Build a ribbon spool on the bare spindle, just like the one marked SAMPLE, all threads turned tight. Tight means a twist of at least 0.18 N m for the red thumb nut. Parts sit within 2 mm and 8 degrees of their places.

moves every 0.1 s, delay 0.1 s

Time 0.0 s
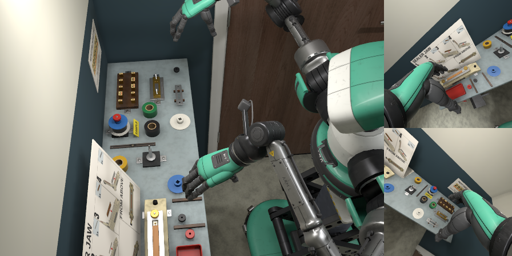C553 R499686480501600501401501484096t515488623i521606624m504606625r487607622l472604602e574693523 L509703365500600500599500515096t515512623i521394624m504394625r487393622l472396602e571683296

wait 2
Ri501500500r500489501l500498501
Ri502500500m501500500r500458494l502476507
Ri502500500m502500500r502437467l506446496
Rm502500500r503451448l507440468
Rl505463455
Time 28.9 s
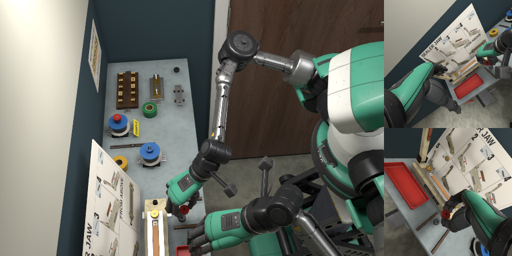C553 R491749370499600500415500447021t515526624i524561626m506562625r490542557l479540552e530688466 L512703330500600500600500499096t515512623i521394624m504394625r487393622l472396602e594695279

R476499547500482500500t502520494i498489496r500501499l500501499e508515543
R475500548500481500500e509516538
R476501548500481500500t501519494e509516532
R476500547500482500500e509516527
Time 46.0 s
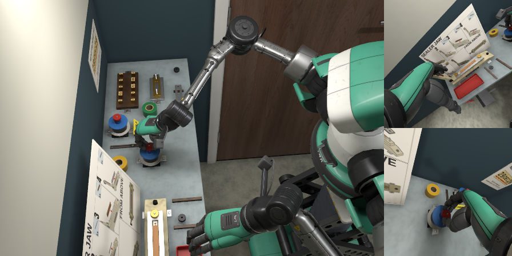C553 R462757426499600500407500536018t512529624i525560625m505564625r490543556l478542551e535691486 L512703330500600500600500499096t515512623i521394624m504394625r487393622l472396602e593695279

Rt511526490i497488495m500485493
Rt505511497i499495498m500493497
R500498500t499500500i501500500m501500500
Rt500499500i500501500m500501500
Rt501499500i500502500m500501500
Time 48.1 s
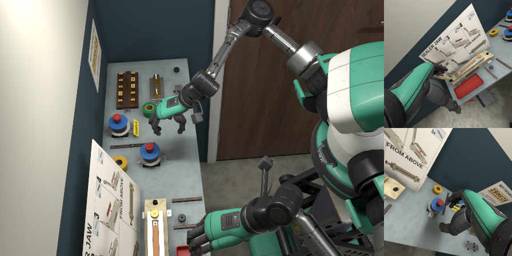C553 R480737428499600500400499503051t515514624i524579625m506580625r490540566l479539559e548687503 L512703330500600500600500499096t515512623i521394624m504394625r487393622l472396602e593695279

hold
hold
hold
hold
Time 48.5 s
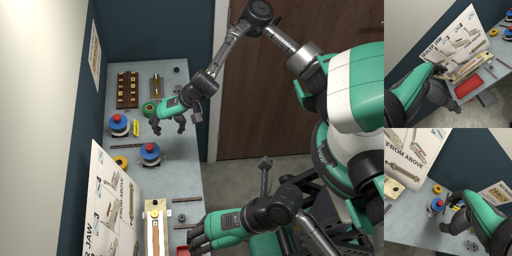C553 R480737428500600500400500503051t515514624i524579625m506580625r490540566l479539559e548687502 L512703330500600500600500499096t515512623i521394624m504394625r487393622l472396602e593695279

R500500500
hold
hold
hold
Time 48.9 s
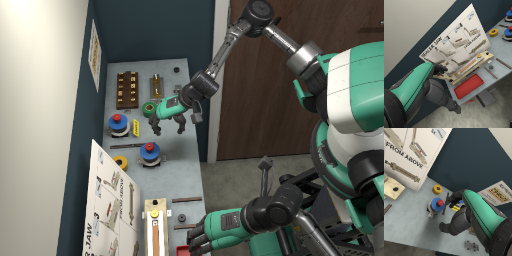C553 R480737428500600500400500503051t515514624i524579625m506580625r490540566l479539559e548687502 L512703330500600500600500499096t515512623i521394624m504394625r487393622l472396602e593695279

done
